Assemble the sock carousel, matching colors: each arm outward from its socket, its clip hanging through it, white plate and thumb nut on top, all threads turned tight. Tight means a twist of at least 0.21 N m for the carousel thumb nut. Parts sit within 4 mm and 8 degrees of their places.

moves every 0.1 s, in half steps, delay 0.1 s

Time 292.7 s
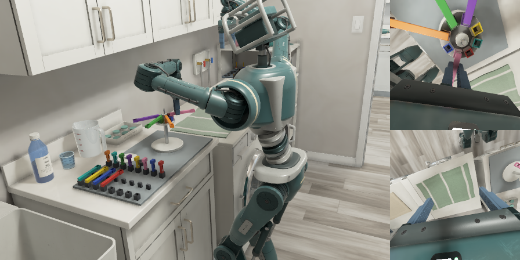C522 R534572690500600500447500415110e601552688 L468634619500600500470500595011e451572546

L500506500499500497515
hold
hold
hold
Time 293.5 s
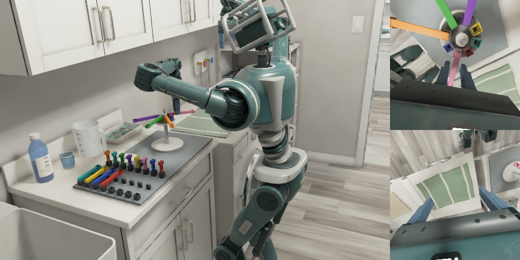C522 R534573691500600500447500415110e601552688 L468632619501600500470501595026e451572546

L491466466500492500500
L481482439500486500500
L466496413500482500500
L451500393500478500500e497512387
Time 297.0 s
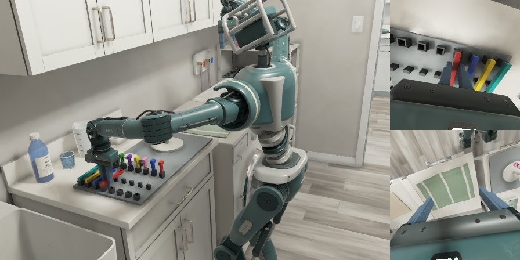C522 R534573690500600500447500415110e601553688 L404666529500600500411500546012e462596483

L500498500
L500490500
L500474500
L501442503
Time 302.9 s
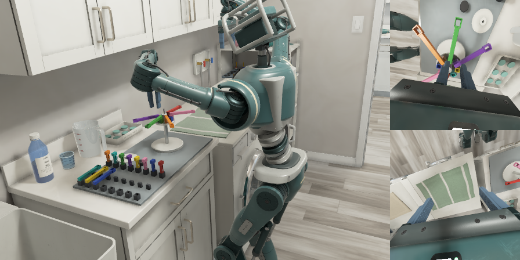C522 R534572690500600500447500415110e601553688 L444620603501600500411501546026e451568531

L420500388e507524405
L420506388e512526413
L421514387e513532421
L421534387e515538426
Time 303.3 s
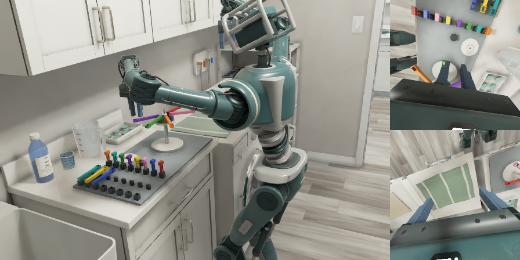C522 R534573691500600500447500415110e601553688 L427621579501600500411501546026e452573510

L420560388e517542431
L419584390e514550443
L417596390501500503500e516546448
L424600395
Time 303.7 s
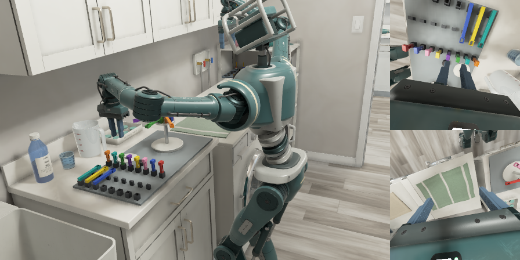C522 R534573690500600500447500415110e601553688 L411635554501600500411501546026e456583496

L432598402
L444586423
L462562448
L479540473
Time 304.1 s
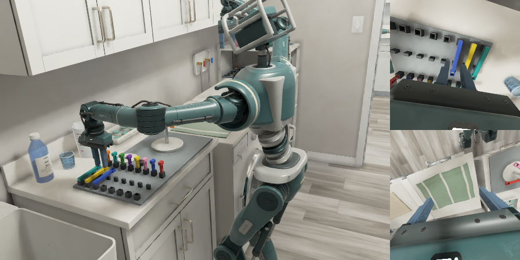C522 R534572690500600500447500415110e601552688 L398654535500600500411500546026e458591490

L490524489
L496512498
L499504502
hold
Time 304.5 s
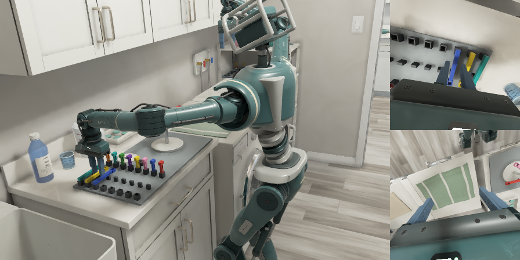C522 R534573690500600500447500415110e601552688 L396659533500600500411500546026e458593490

L499500502
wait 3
L501504503
L501510503
L499524502
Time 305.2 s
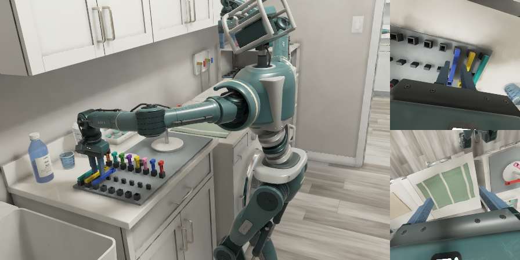C522 R534573690500600500447500415110e601552688 L396659533500600500411500546026e457593490

L500534500
L500532500
L500522500500500500474
hold
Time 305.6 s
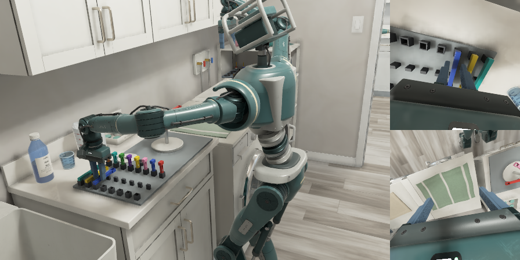C522 R534573690500600500447500415110e601552688 L396665533500600500411500546026e457594491

hold
L500500500
L500498500
L500490500
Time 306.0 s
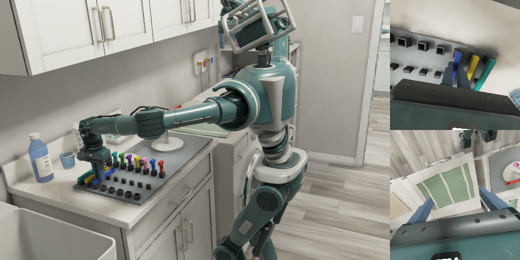C522 R534573690500600500447500415110e601552688 L396666533500600500411500546011e457595491

L500474500
L503440503500502500500e503478497
L509408508500506500500
L526388526500516500500
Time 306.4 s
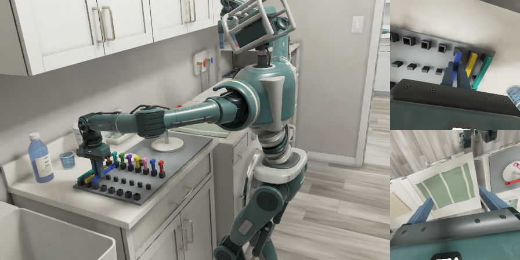C522 R534573690500600500447500415110e601553688 L396660533500600500411500546011e457593490

L544384543500526500500
L567384566498542499500
L583390584498552499500e500458515
L595414596500558500500e493460525
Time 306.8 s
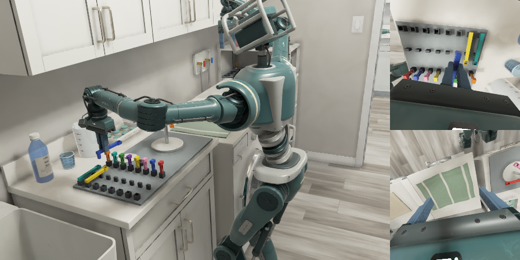C522 R534572690500600500447500415110e601553688 L405636542499600500422499562011e459587489

L599442598501560498500e490464533
L600472601499562497500
L597492602499562497500
L597502602501562498500
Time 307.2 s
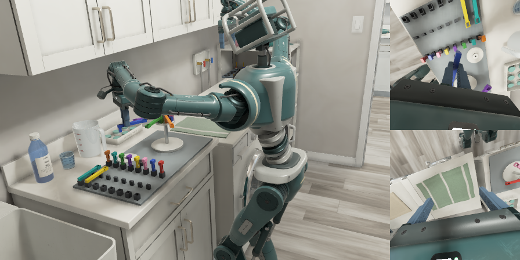C522 R534573690500600500447500415110e601553688 L425622563499600500455500589011e457579496

L600502601501562498500e481472568
L600502601501562498500e483468578
L597500602501562498500e485472589
L594502598501560498500e487480595
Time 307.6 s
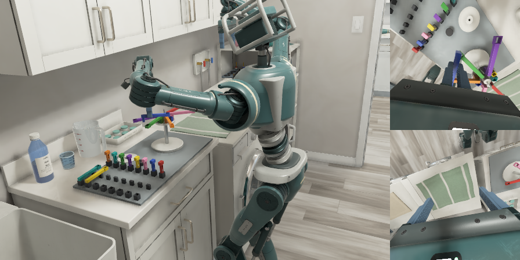C522 R534572690500600500447500415110e601552688 L445622585500600499499501600011e452574510

L589502591501556498500e493482595
L571502573503544499500
L553500554503532499500
L530504531501520498500
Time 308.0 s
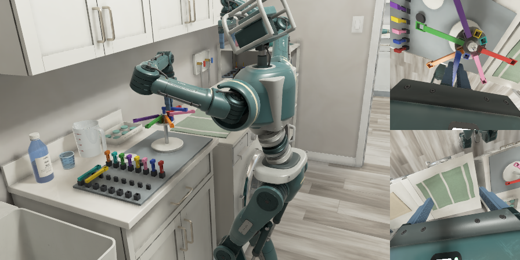C522 R534573691500600500447500415110e601553688 L463622604500600499538500593011e451570529

L513508515
L502512505
L499512502
L498508499
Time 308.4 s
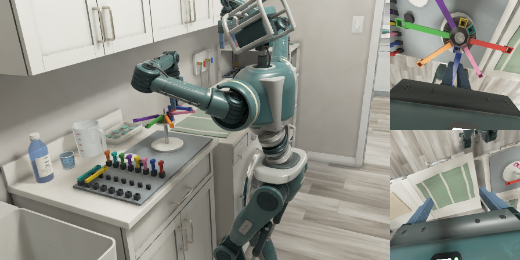C522 R534573690500600500447500415110e601553688 L467624608501600500546500589011e450570535

L498504499
hold
hold
hold
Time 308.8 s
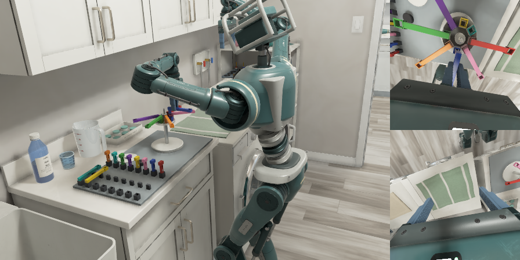C522 R534573690500600500447500415110e601553688 L467625608501600500546500589011e450571535

L501502498499500502500
L502506496
L502514496
L501520498
L501524498
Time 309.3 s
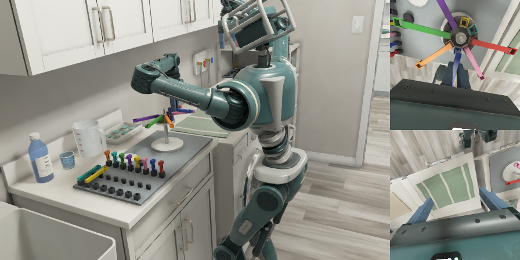C522 R534573690500600500447500415110e601553688 L467626608500600499546500589011e450571534

L500524500e499504502
L500524500
L500522500
L500516500
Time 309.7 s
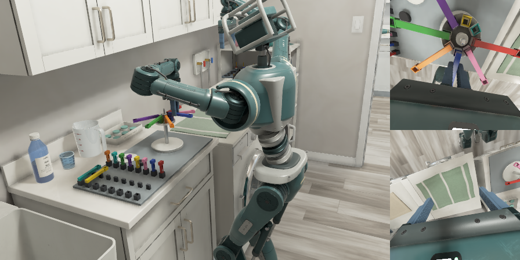C522 R534573691500600500447500415110e601553688 L467631607500600500546500589011e449573534

L500510500
hold
hold
L500504500500500500515
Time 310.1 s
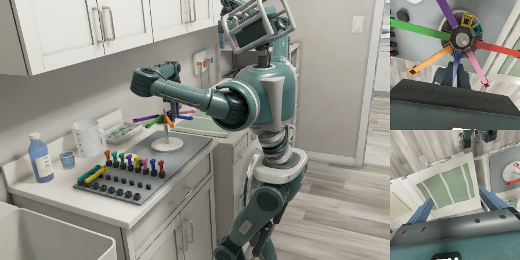C522 R534572690500600500447500415110e601553688 L467633607500600500546500589011e449574535

hold
hold
hold
L500490500
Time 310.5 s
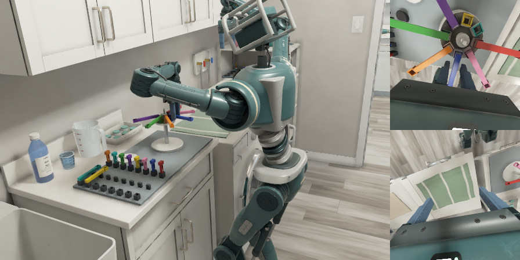C522 R534573691500600500447500415110e601553688 L467634607500600500546500589026e449574535

L500478500
L495470496500498500500
L490472489500494500500
L470482474500484500500
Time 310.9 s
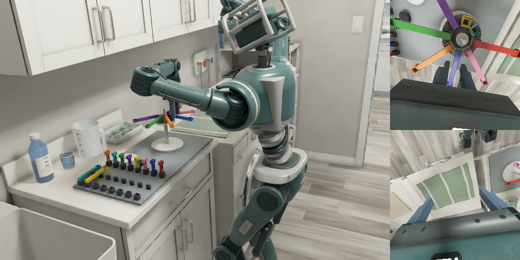C522 R534573691500600500447500415110e601553688 L467630607500600500545500589026e449573534

L446492454500470500500e501500444
L422498433500456500500e503506423
L405500419500446500500e506516411
L395500410500442500500e511522411
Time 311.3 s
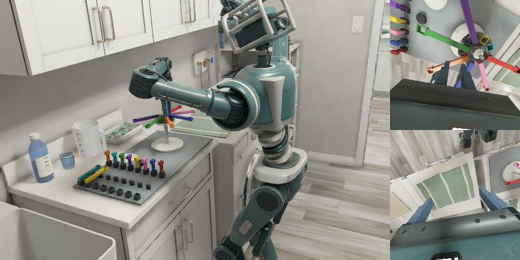C522 R534573691500600500447500415110e601552688 L457628598500600500526500597026e450573523

L392500409500440500500e514522419
L392500409500438500500e515522430
L392500409500438500500e515520441
L392506409500440500500e515518452
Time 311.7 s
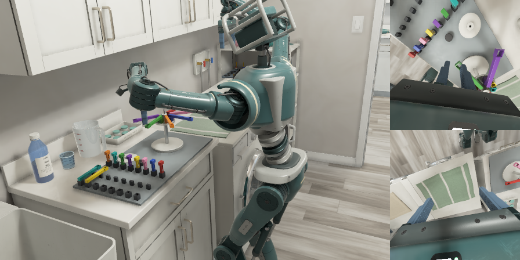C522 R534572690500600500447500415110e601553688 L434628579501600500482500598026e453578505

L392520409499440502500
L392542409497440501500
L391568411500440500500
L394590414500442500500
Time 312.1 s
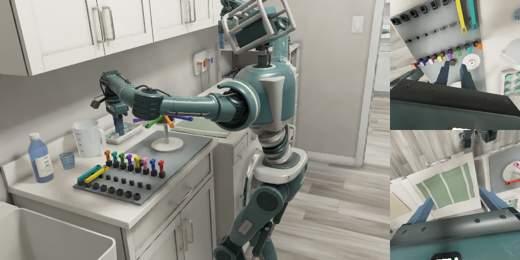C522 R534573690500600500447500415110e601553688 L412632558501600500442500581026e455583497

L401600417499444502500e490530507
L420592434499454502500e489524515
L443570455499470502500
L467548477499484502500
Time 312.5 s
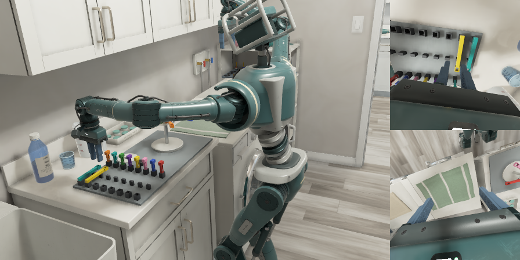C522 R534573690500600500447500415110e601553688 L392651541501600500415501552026e453589498

L484528493499492502500
L496514500
L499506502
hold
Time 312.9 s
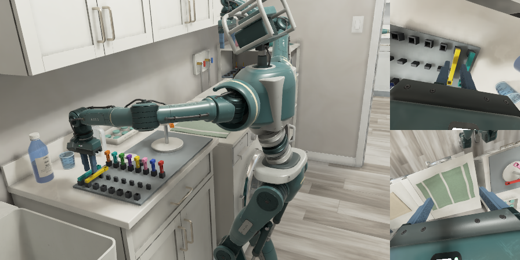C522 R534573690500600500447500415110e601553688 L388658537500600500411500545026e452592500

hold
hold
L499506502500502500500
L499514502
L501526503500502500500
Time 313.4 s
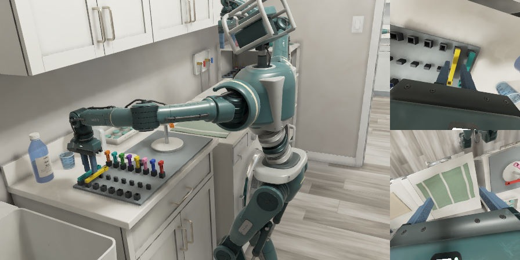C522 R534573690500600500447500415110e601553688 L388659537500600500411500546026e452592500

L502534501
L500532500
L500522500500500500474
L500510500
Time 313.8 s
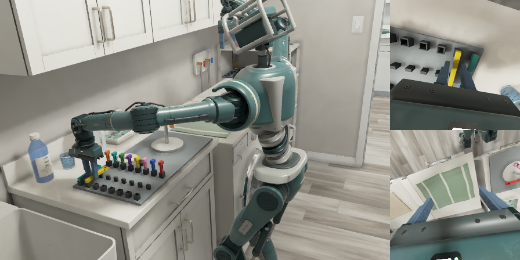C522 R534573690500600500447500415110e601553688 L388665538500600500411500546026e452595500

hold
hold
L500498500
L500490500
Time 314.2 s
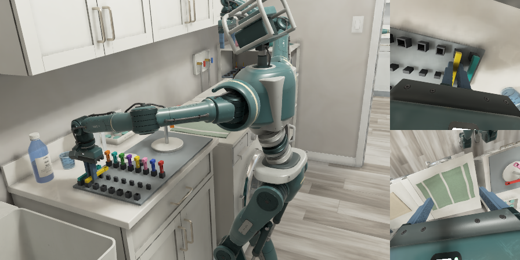C522 R534573690500600500447500415110e601553688 L388666538500600500411500546011e451595501

L500474500
L503442503500498500500
L510412507500496500500e509466489
L531390520500486500500e514456482
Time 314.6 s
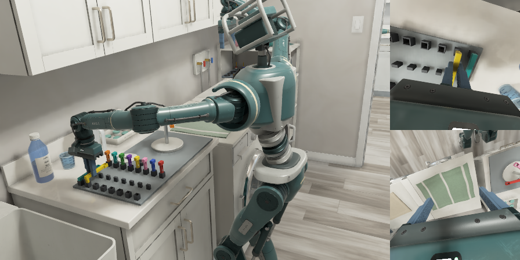C522 R534573690500600500447500415110e601553688 L388660538500600500411500546011e452593500

L552386536500474500500e514458482
L572384560500458500500e513458490
L585390581499448497500e508456506
L588410598499440497500e498460525
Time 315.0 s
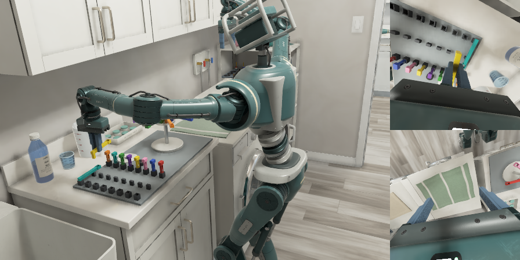C522 R534573690500600500447500415110e601553688 L397637545499600500404499529011e455584496

L586438608499438497500e493458541
L576468614501436498500
L570490620501436498500
L566500623501436498500
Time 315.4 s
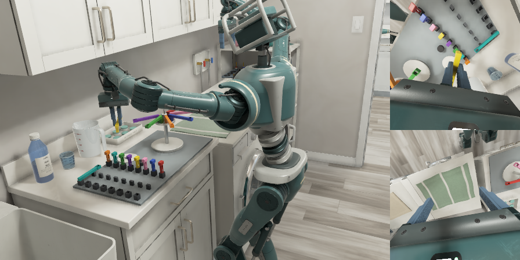C522 R534573690500600500447500415110e601553688 L414622567499600499401499485011e454576504

L564502624501436498500e487470588
L561500625503436499500e495466596
L559500624502438501500e501470603
L558500617500440500500e505480603
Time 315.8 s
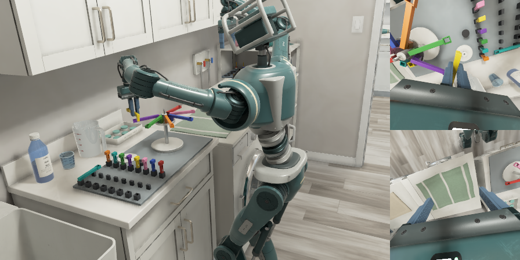C522 R534572690500600500447500415110e601552688 L427622594500600500418500443011e451570522

L556500607501444498500e512482597
L546500584503454499500
L535500559502466501500
L520504533500480500500
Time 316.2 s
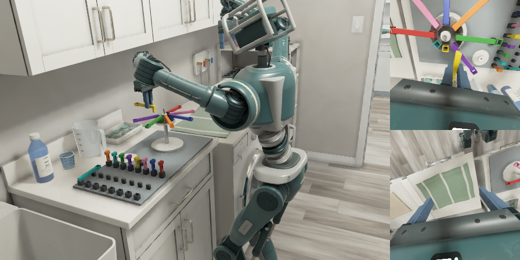C522 R534573691500600500447500415110e601553688 L439622616500600500447499415011e453566542

L507508514
L501512503
L500512500
L500508500
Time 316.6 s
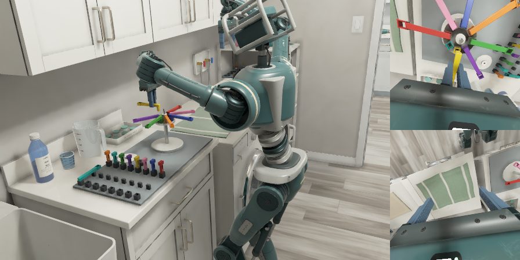C522 R534573691500600500447500415110e601553688 L441624621500600500454499411011e454566547

L500504500
hold
hold
hold
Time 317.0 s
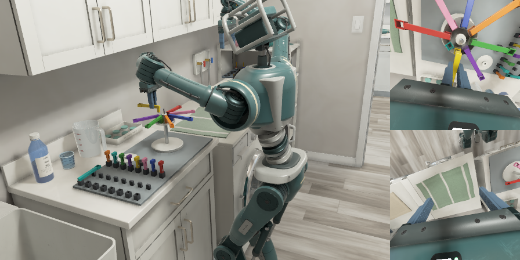C522 R534573690500600500447500415110e601553688 L441625621500600500454500411011e453566547

L497502501
L496506500502500501500
L496514500
L497520501
L497524501
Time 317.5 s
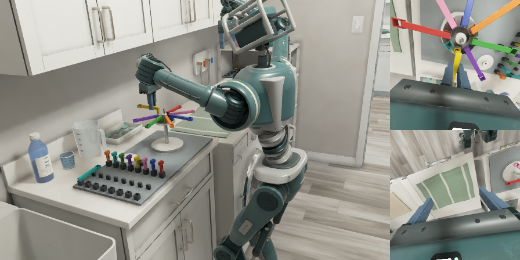C522 R534573690500600500447500415110e601553688 L441627621499600500454500411011e453567546

L500524500
L500524500
L500522500
L500516500e500500500
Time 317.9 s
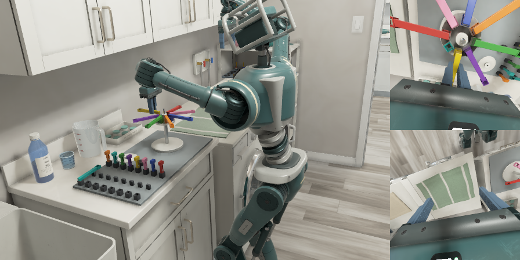C522 R534573690500600500447500415110e601553688 L441632621499600500454500411011e452569547

L498510499
hold
hold
hold
L500502500500498500515
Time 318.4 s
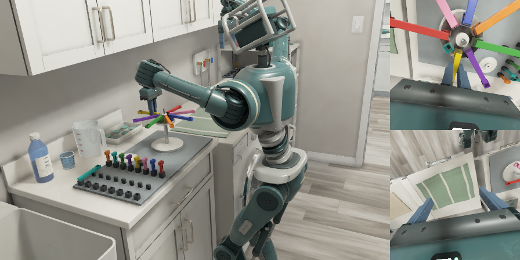C522 R534573691500600500447500415110e601553688 L441634621500600500454500411011e452570547

hold
hold
hold
L500492500
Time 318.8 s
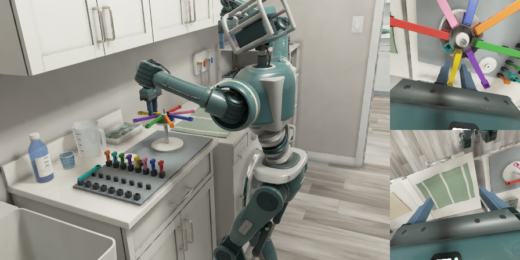C522 R534573690500600500447500415110e601553688 L440634621500600500455500411026e452570547

L500478500
L498470495500504500500
L496472483500508500500
L489480460500516500500
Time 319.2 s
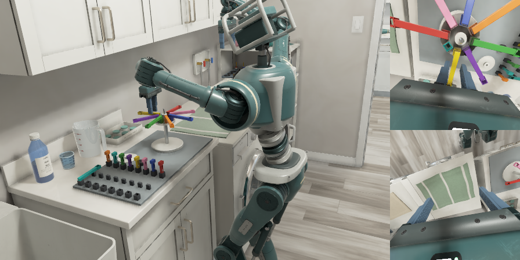C522 R534573691500600500447500415110e601553688 L440630620500600500453500412026e452569546

L478490431500530500500
L466498404500544500500e490506408
L455500384500554500500e495512393
L445500377500558500500e500522391
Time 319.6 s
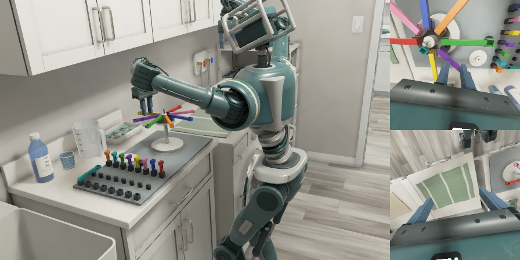C522 R534572691500600500447500415110e601552688 L435628604500600501433500426026e451569533

L437502379500560500500e504532397
L431502384499562502500e508530412
L424500390499562502500e512526429
L415506395497562501500e511526446
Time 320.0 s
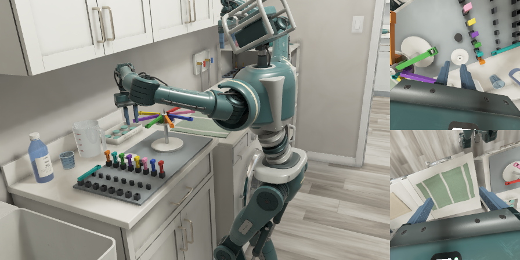C522 R534572690500600500447500415110e601552688 L422628579500600501408500461026e452574511

L408520401497562501500e506528461
L401544406499562502500e500532476
L394572412500562500500e492538494
L391592419499560502500e483542514
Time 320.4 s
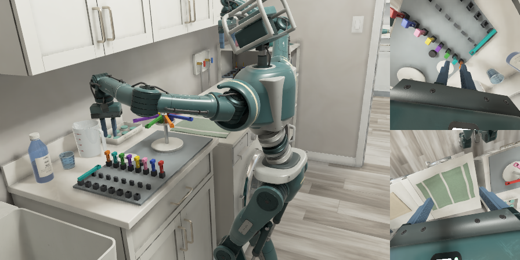C522 R534572690500600500447500415110e601553688 L402634558500600501400500505026e453581502

L394600432499556502500e479544532
L411590448499546502500e479542543
L435570465499532502500
L460546482500518504500
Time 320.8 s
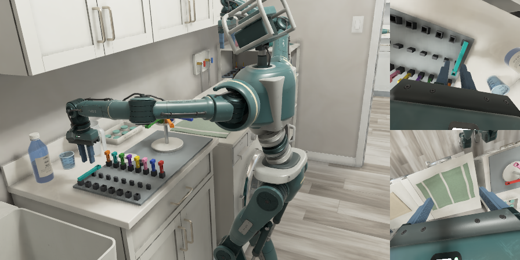C522 R534573690500600500447500415110e601553688 L383653543501600500408501540026e449590507

L482528496501508503500
L495516502
hold
L499502502
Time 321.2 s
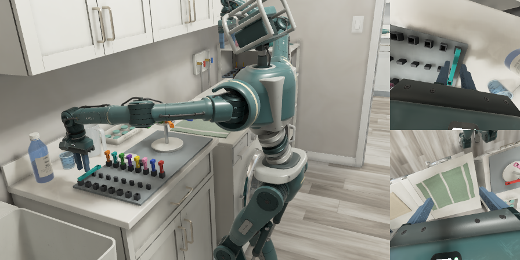C522 R534573690500600500447500415110e601553688 L379659542500600500411500545026e448594511

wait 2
L499504502
L499510502
L500524500
L500534500
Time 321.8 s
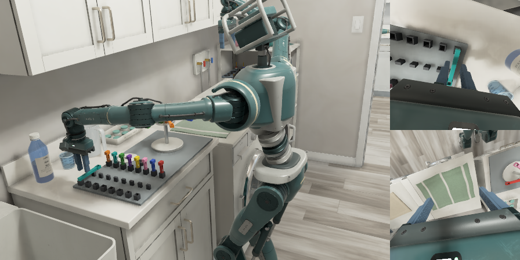C522 R534573691500600500447500415110e601553688 L379660542500600500411500545026e447594512

L500532500
L499520502500502500474
L500510500
hold
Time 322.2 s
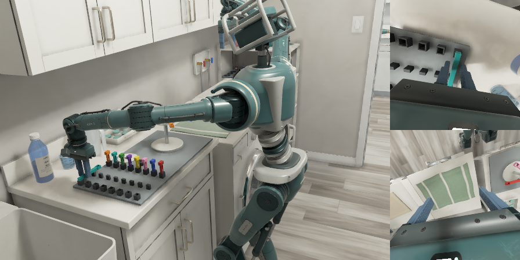C522 R534573690500600500447500415110e601553688 L379666542500600500411500546021e447597512

hold
L500498500
L500490500
L502474501
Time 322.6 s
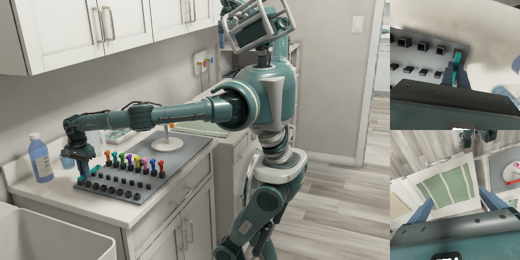C522 R534573690500600500447500415110e601553688 L379666542500600500411500546011e447597512

L506442501499498502500
L516414503500496500500e510458478
L541408511500494500500e517452462
L569420522500488500500e523458447
